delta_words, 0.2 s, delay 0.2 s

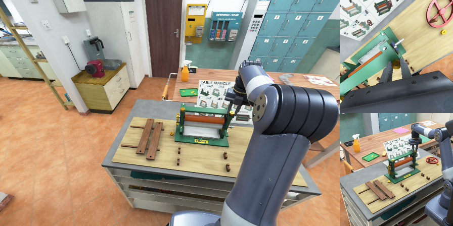R 319 434 501, 0 100 0, 90 0 -44, 23. Base. Camera 662, 0 66 75, 100 0 0

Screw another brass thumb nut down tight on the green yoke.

R down 1 cw 4 close 6 B500500500
